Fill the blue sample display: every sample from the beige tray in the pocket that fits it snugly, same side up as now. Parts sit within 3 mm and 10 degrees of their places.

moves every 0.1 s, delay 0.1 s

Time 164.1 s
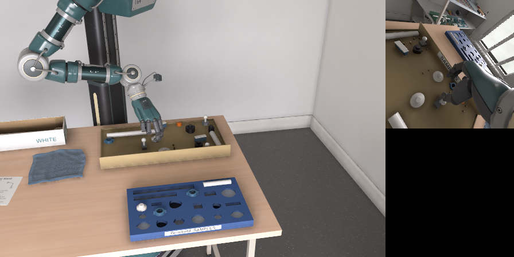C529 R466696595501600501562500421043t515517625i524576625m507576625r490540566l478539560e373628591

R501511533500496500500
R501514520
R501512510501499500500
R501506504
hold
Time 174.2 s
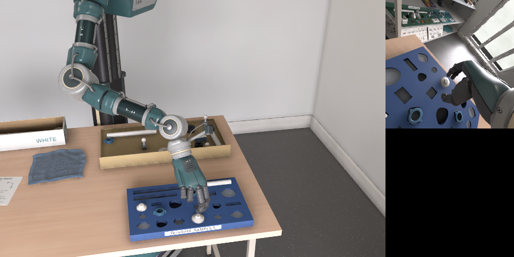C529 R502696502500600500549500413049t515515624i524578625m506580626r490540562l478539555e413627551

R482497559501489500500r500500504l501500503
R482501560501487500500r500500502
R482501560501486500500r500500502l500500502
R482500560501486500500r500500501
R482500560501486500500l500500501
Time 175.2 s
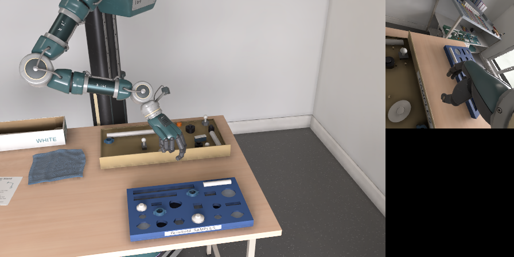C529 R482695564500600501583500445049t515515624i524579625m506580626r490540566l478539560e382622562

R484502555500491500500
R486505546500493500500e489502516
R489510536500495500500
R494515520
R498516507501499501500
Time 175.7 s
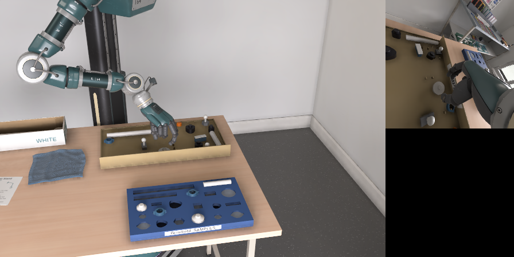C529 R475699586501600501589500455049t515515624i524579625m506580626r490540566l478539560e377625572

R500511500
R501504500500500500500
hold
hold
hold
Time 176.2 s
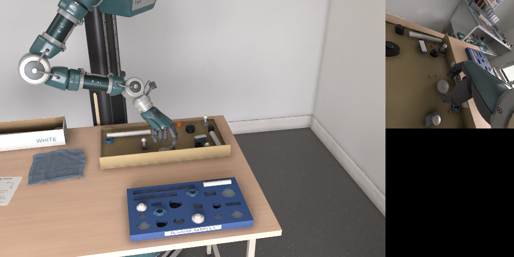C529 R475701586500600501589500455049t515515624i524579625m506580626r490540566l478539560e378626573

hold
R501501500
hold
R501500500
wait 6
R500507501500501500500
R500513502500502500500
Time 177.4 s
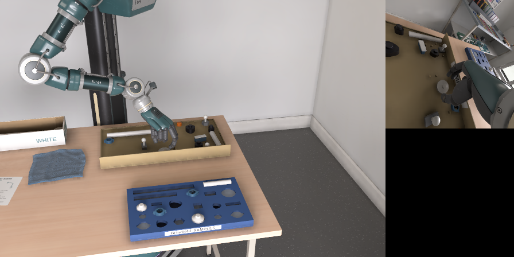C529 R475702585500600501589500455049t515515624i524579625m506580626r490540566l478539560e378626573

R500515502
R501514501
R501510500
R500506500
R500503500
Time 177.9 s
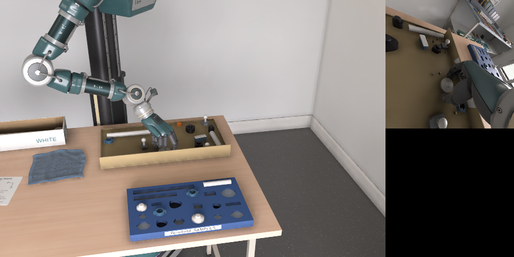C529 R475708586500600501589500454049t515515624i524579625m506580626r490540566l478539560e379628576

hold
hold
Rt500505500i500495500m500495500
hold
Rt500505500i500495500m500495500
Rt500504500i500496500m500495500
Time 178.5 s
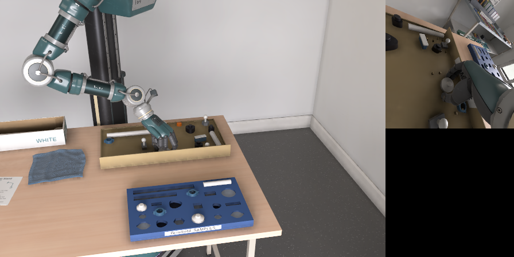C529 R475709585500600501589500454041t515519624i524575625m506576625r490540566l478539560e379628576

Rt500504500i500496500m500495500
Rt500499500i500501500m500495500
Rt500501500i499500500m500499500
Rt501506499i499497500m500497499r500500499l501500499
Rt501511498i499495499m500496498r500500497l501500497
Rt501510498
R500493501i500495499m500495499r500500497l501500497
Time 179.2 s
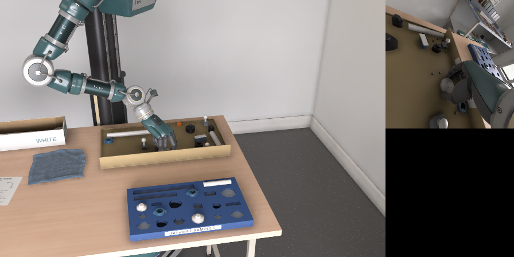C529 R475709586500600501589500454037t515521624i523573625m506573625r490540564l479539558e379628576

R501479501r500500497l501501497
R506469494500501500500e499491483
R515466483r500500497l500500498
R526473471500503500500r500501497l500500498
R535486460500505500500
